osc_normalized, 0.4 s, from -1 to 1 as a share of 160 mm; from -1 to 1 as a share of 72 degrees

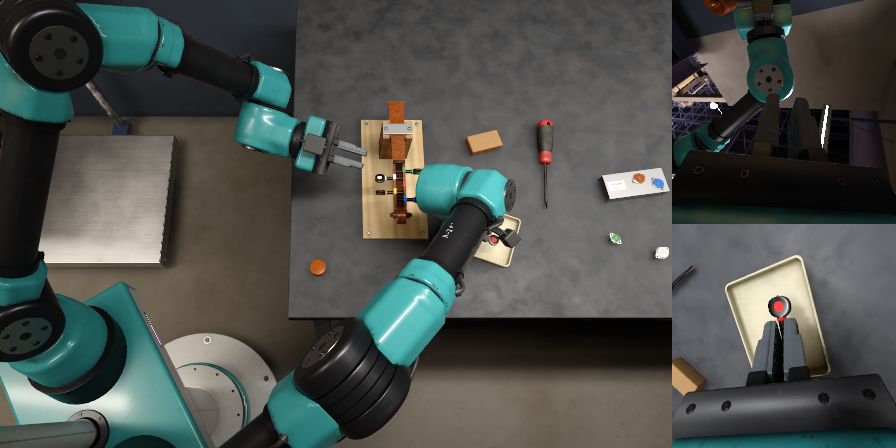R 803 -81 78, 39 -37 -85, -85 -50 -17, 5. L 654 130 193, 65 -76 0, 70 59 41, 13. Camera 399 -198 1041, 17 27 -95, 85 -53 0

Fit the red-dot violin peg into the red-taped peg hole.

[-0.167, -0.107, 0.242, 0.081, -0.170, 0.064, 1.00, 0.201, -0.001, 0.217, 0.165, -0.320, -0.254, 0.73]
